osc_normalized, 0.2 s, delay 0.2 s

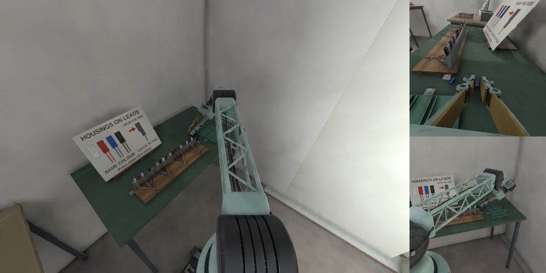R 756 -551 30, 8 82 -57, 99 -10 0, 19. Camera 35 145 820, 49 -58 -65, -76 -64 0

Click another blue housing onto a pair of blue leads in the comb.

[0.000, 0.000, 0.000, 0.000, 0.000, 0.000, 1.00]
